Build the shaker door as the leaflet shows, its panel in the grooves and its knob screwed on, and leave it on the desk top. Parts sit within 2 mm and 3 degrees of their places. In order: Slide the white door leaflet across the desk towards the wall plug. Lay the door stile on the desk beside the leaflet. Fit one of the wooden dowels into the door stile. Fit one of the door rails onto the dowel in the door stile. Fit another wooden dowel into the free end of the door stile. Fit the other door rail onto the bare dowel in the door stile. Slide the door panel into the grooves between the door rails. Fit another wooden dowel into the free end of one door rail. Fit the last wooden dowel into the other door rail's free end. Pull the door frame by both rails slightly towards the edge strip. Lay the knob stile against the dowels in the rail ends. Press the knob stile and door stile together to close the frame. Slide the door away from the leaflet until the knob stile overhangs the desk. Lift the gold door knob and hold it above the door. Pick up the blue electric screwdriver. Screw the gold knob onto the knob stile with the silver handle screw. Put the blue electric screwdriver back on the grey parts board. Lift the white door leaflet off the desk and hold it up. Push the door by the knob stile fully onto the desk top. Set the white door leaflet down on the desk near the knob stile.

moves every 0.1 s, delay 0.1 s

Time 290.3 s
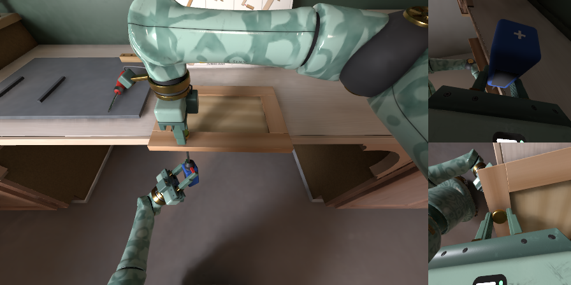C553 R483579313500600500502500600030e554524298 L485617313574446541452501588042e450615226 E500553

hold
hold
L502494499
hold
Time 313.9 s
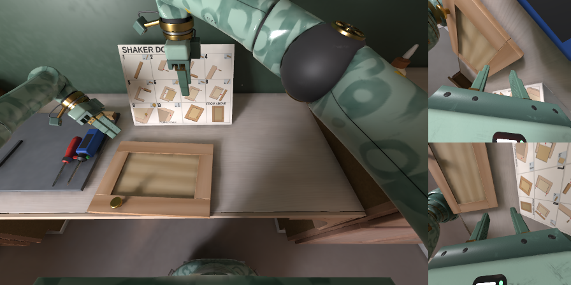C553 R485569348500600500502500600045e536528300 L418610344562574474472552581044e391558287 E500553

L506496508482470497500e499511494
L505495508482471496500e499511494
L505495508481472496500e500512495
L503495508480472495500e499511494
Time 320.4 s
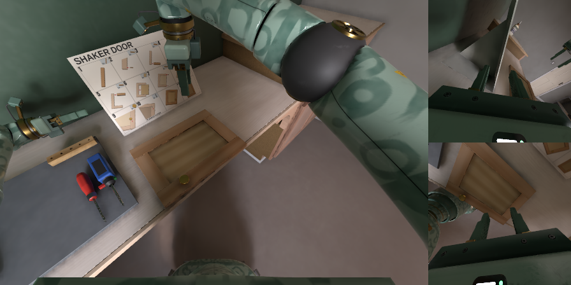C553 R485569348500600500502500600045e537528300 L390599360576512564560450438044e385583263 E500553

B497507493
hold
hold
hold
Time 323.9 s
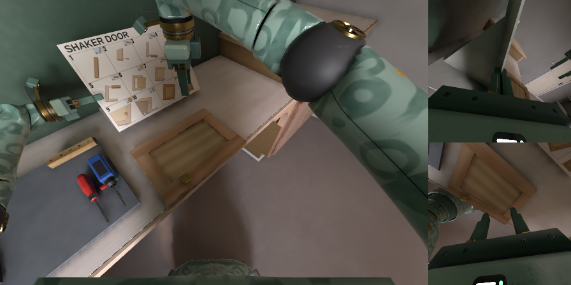C553 R485569348500600499502501600045e536528300 L406587369575514564562450439003e387583264 E500553

L503476495
L502484497
hold
hold
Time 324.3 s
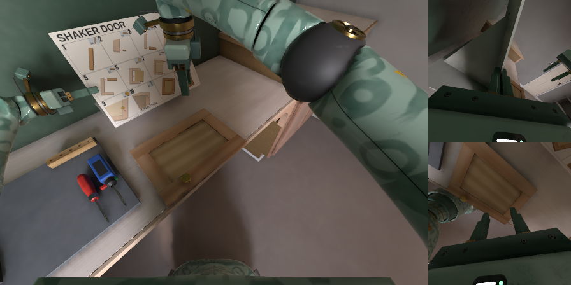C553 R485569348500600500502500600045e536528300 L407581368575514564561450439003e384582263 E500553

hold
L501498499502500498500
hold
R501501497500501500540 L504498500502501498500
R507509486499507499540 L520496503502506499500
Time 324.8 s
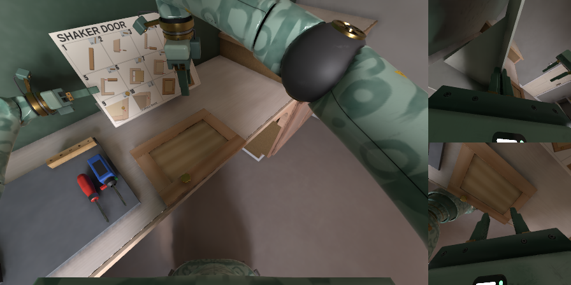C553 R485569348500600500502500600045e536528300 L407581368575513564561450439003e385582263 E500553

R513518473498514498540 L539495506502511499500
R518523466498518497519 L550494508502514499500
R518524464497518496500 L550494508502514499500
R517524463497518496500 L548493507502514499500
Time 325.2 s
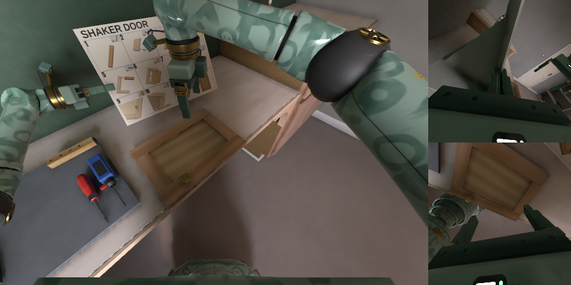C553 R489576337503600498521501598100e548531303 L423580370585512551550450429003e389582270 E500553

R516524463497518497500 L548494507501514499500
R517524464497519497500 L549494507501515499500
R517524464496519497500 L549494507501515498500
R517524464496518497500 L548495507502514499500
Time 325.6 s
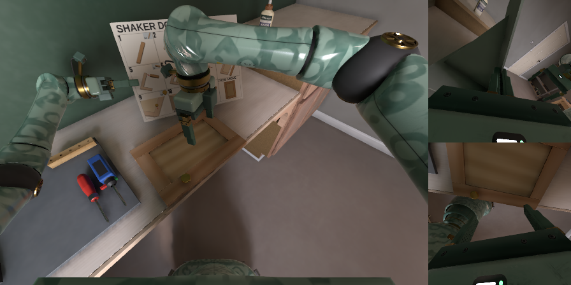C553 R495586323506600493546503589100e560533304 L443578373594512531533450420003e399578282 E500553

R516524464497518496500 L545495506502513499500
R516524464497519496500 L529495503501508499500
R516523464497519497500 L511497501
R516523464497518497500
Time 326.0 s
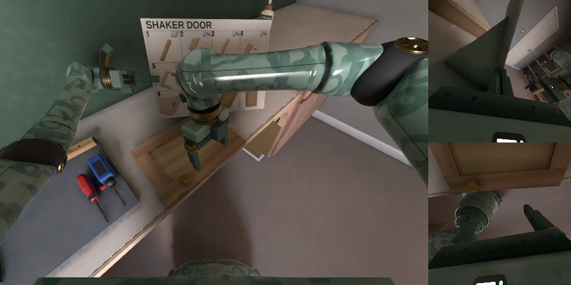C553 R501597308508599487568504573100e567534304 L458577375598513516520451415003e410572293 E500553

R515523465497518497500e514511499
R515524465497518497500e513513499
R516524465497518497500e512512498 L500498499500500497500
R515523464497518497500e511511498
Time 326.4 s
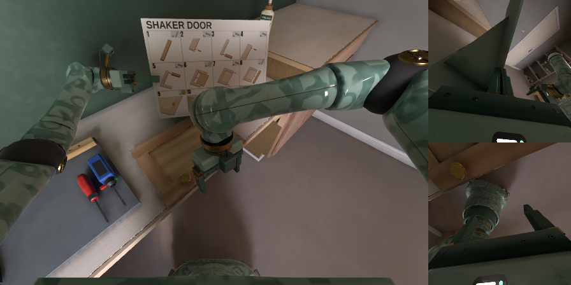C553 R507606293508598482585503553100e573538303 L458577375598513517521451416003e410572293 E500553

R515523464497518496500e510513498
R515523465497518496500
R514522468498516497500
R509514478499510499500
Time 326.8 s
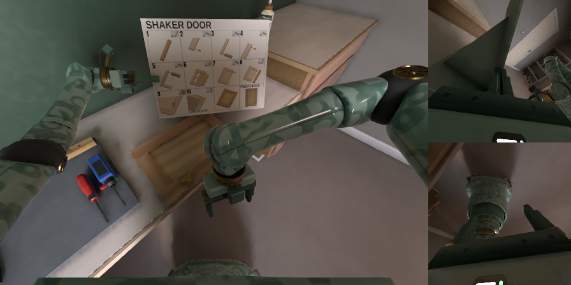C553 R513616279507597476596500529100e578543302 L458577375598512517521450416003e411572293 E500553

R504504491499504500500
R500499499
hold
hold
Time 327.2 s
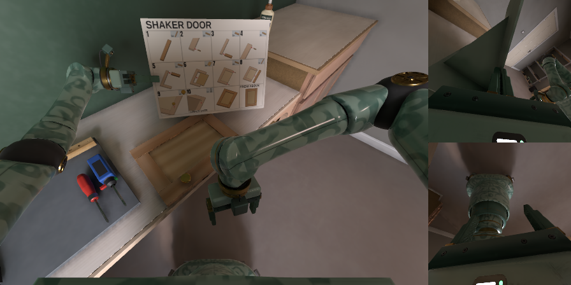C553 R515619275506597475597500523100e580545302 L458577375598512517521450416003e411572293 E500553

hold
L500497499
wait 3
L500498499
B502497506
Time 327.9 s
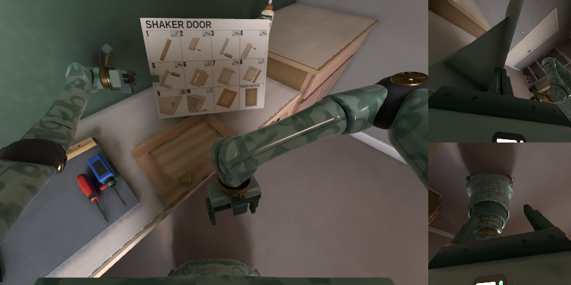C553 R515619275506597475597500524100e580545302 L458577375598512517521450416003e411572293 E500553

B505493516
B510487529
R501500500 B514482539
B517478549
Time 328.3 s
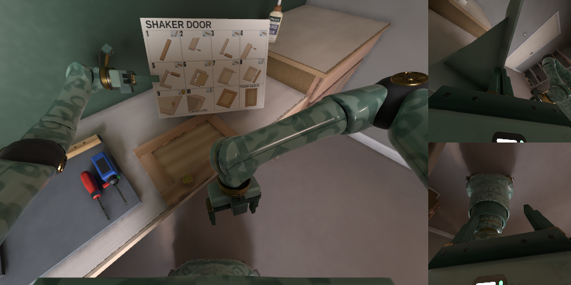C553 R515619275506597475597500524100e580545300 L458577375598512517520450416003e411572294 E500553

B520475557
B522473563
B524471566
B524470567
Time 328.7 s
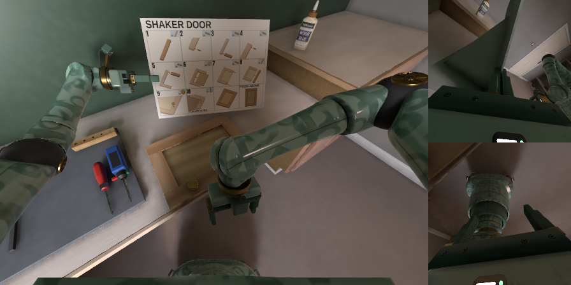C553 R515619275506597475597500524100e580545299 L458577375598512517521450416003e411572294 E500553

B524471566
B522473563
B520475557
B517478550
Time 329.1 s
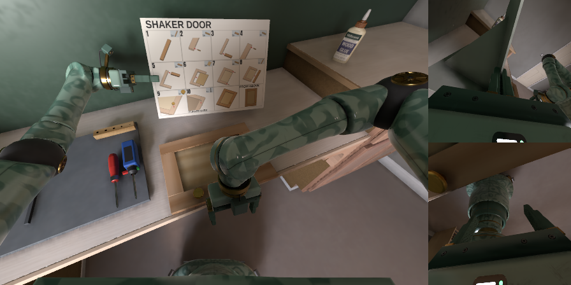C553 R515619275506597475597500524100e580545299 L458577375598512517521450416003e411572294 E500553

B514482540
B510487529
B506492517
hold
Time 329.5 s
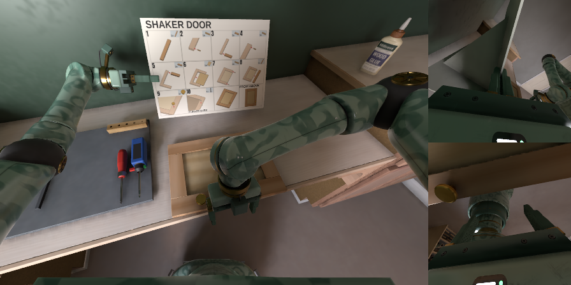C553 R515619275506597474597500524100e580545301 L458577375598512517521450416003e410572293 E500553

hold
hold
hold
R501510500 L500499499
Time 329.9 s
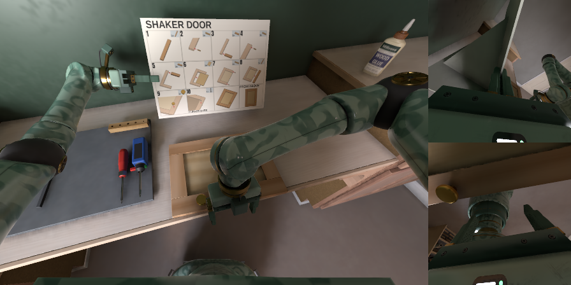C553 R515619275506597475597500524100e580545302 L458577375598512517521450416003e411572293 E500553

R502519501
R501520503500501500500
R500514507
R498507511
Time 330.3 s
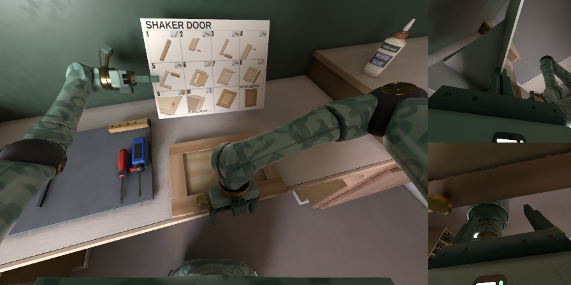C553 R515626277506596474597500523100e580550301 L458577375598512517521450416003e410572293 E500553

R496501515
R494499521502500500500
R493499526504500501500
R492500531505500502500
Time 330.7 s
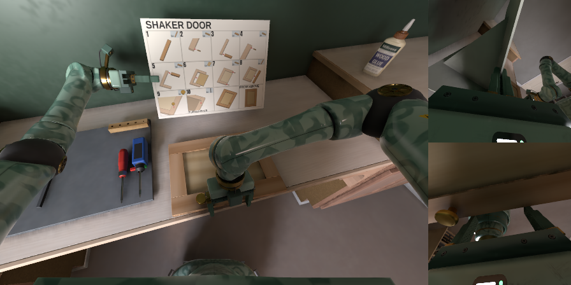C553 R513627285506597477597500523100e579550302 L458577375598512517521450416003e410572293 E500553

R492499531505500502500
R492499531505500501500
R491499531505500501500
R491499531505500501500
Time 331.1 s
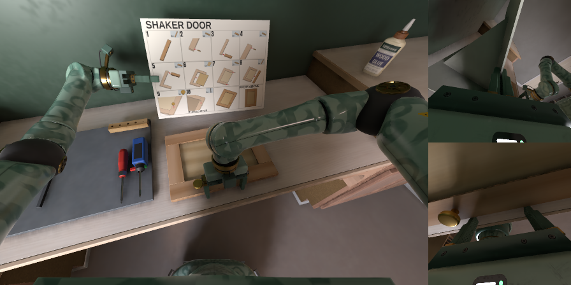C553 R511627296504598482597500522100e577549302 L458577375598512517521450416003e410572293 E500553

R492499531505500502500
R492499531505500502500
R492499530505500501500
R492499531505500501500
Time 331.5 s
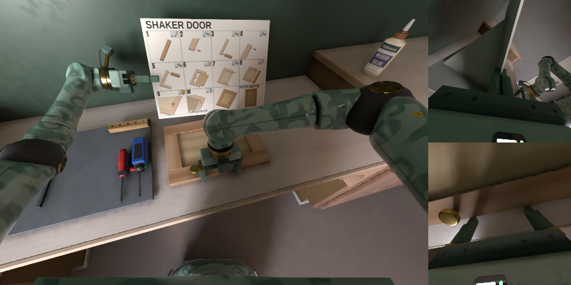C553 R507626311503599489597500523100e573550303 L458577375598512517521450416003e410572293 E500553

R492499531505500501500
R492499530504500501500
R492499530503500501500
R491499530503500501500
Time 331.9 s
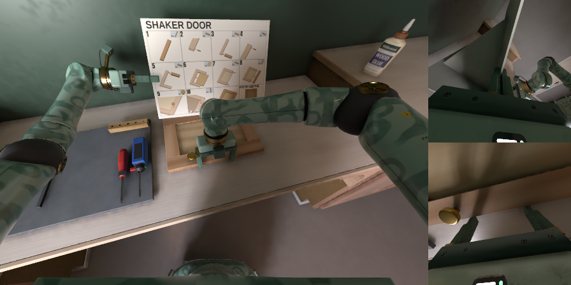C553 R505626322502600494597500523100e570550303 L458577375598512517521450416003e410572293 E500553

R491499530503500501500
R492499530503500501500
R492499530503501501500
R492499530503501501500
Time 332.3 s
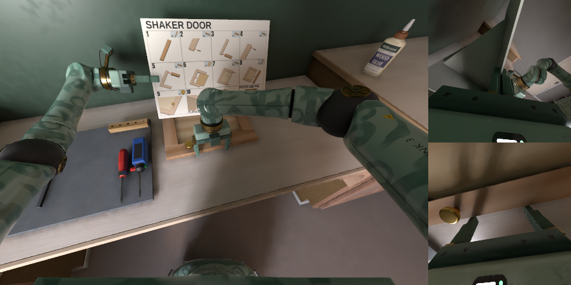C553 R502626335501600497597500523100e563552303 L458577375598512517521450416003e410572293 E500553

R493499528503500501500
R496500518
hold
hold
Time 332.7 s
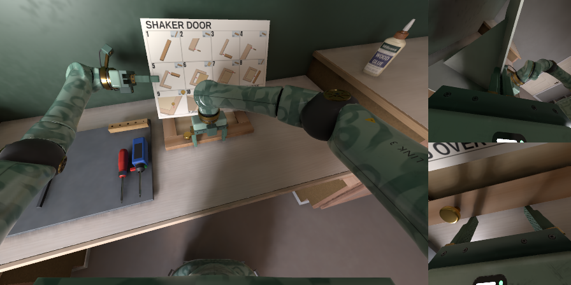C553 R499626345500600499597500523100e556553303 L458577375598512517521450416003e410572293 E500553

R500499499
hold
hold
R505490490
R511479480
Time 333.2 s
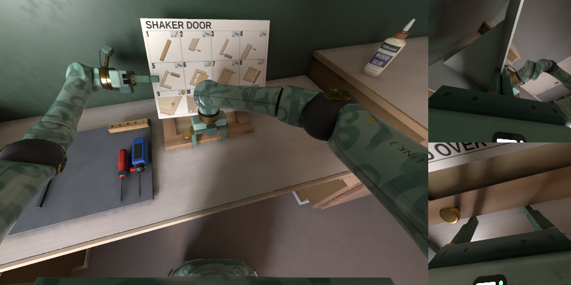C553 R499626345500600500597500523100e556553303 L458577375598512517521450416003e410572293 E500553

R519468473
R525464471
R531465470500499500500
R536470469499498500500 L501498497
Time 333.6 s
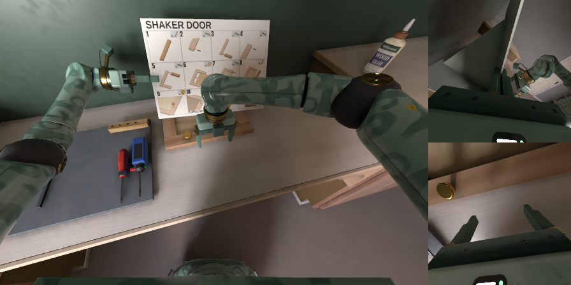C553 R506615335500600501597500523100e570545304 L458577375598512517520450416003e410572293 E500553

R544478468499497500500 L506498483
R550485467499495499500 L512499468
R554490465499494499500 L515499458501500498500
R556491466499494499500 L515498456501500498500
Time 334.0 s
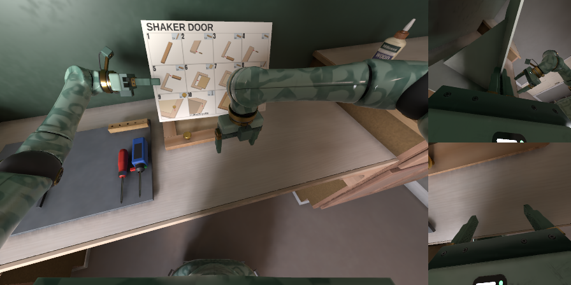C553 R523606322499600501596500527100e590537298 L460577369598512518521450416003e406579287 E500553

R557492466499494499500 L515499456
R556492466499494499500 L515499456
R556492466500494500500 L515498457
R556492467500495500500 L515498457500500498500
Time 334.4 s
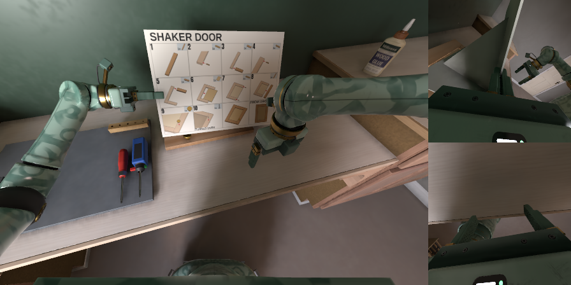C553 R545603308500600501594500535100e612535285 L466577351598512519522450416003e397588272 E500553

R556492467499495499500 L515499457e479501470
R556492467499494499500 L515499457e474492472
R556492467499494499500 L515499458e473486475
R556492466499494499500 L515499458501500498500
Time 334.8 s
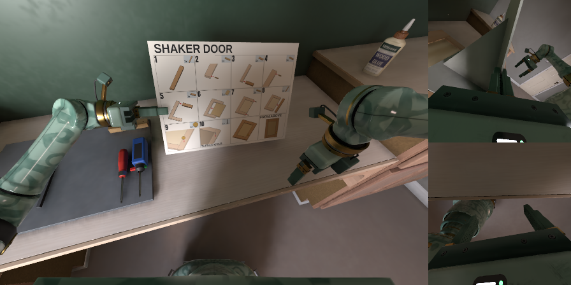C553 R567599294499600501590500543100e631536260 L471577333597512519523450416003e388589259 E500553

R556492466500494499500 L515500458e480487477
R556492467500494499500 L515500458e480482481
R556492467499494499500 L514502461500501499500
R552493469499495499500 L512505467
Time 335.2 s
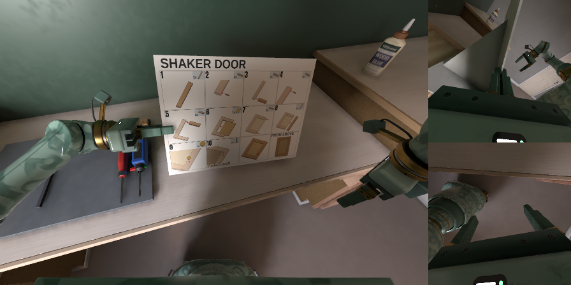C553 R590596280499600501586500550100e639539226 L477577316597511520523450416003e378582250 E500553

R534495479500497499500 L509511475
L506517483
L503523492500500498500
L502526498
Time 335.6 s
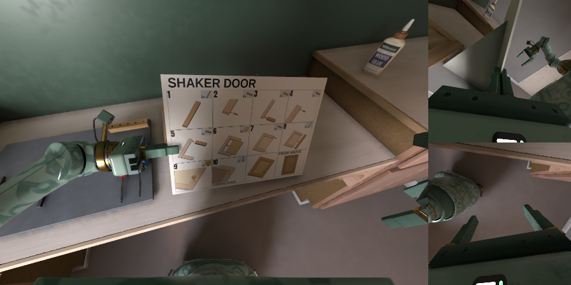C553 R604594272499600501584500554100e636542207 L481582305597512520523450416003e376581244 E500553

R501500499 L501524499
L500521499
L500517500
L500514501
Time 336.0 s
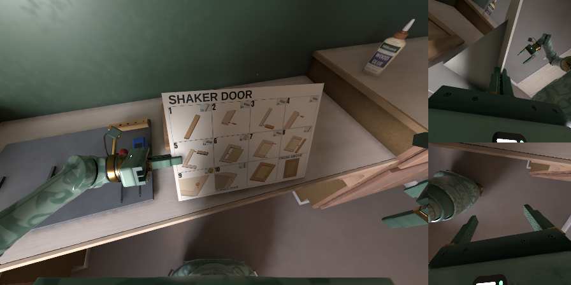C553 R604594272500600500584500554100e636542207 L481592304598508520521449416003e380588239 E500553

L500512501
L499512501
L499512501
L499511500
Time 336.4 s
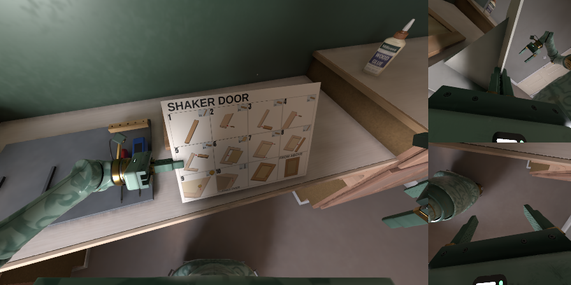C553 R604594272500600500584500554100e636542207 L481597304598508519520449416003e382591238 E500553

L500508500
hold
L499502501
hold
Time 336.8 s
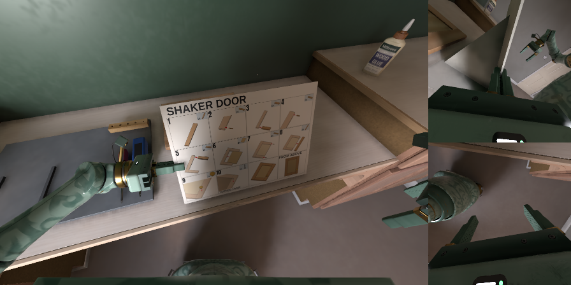C553 R604594272500600500584500554100e636542207 L481599304598508519520449416003e383591237 E500553

hold
hold
hold
R500500501
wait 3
L499502501499499505537
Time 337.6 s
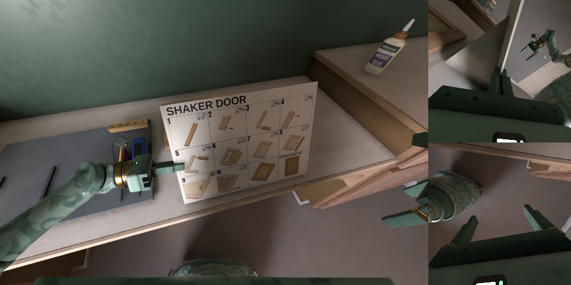C553 R604594272500600500584500554100e636542207 L481599304598508519520449416003e383591237 E500553

hold
hold
hold
hold
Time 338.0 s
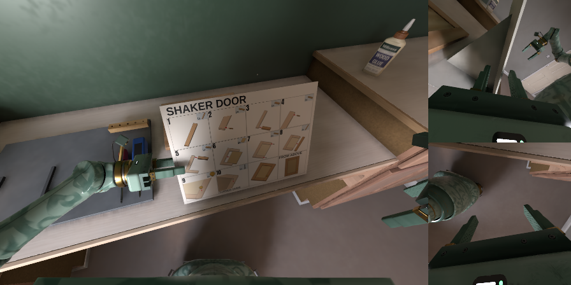C553 R604594272500600500584500554100e636542207 L481600304597512520523450417040e381590238 E500553

L500500500
L492498498
L478494495
L468491492
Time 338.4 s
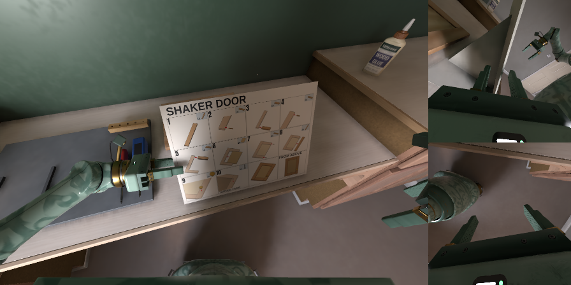C553 R604594272500600500584500554100e636542207 L479599304597512520523450417040e380589238 E500553

L465490492501499500500
L468483497501495500500e486479478
L472471505500488499500
L475460512500481499500
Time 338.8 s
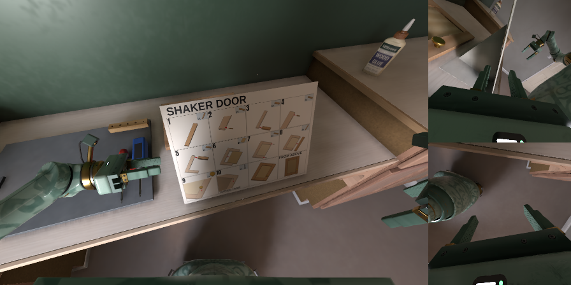C553 R604594272500600500584500554100e636542207 L465593303596513525528451418040e374580230 E500553

L476455515500478499500
L479456515500478500500
L482461514500481500500
R500499500 L483465512500483499500
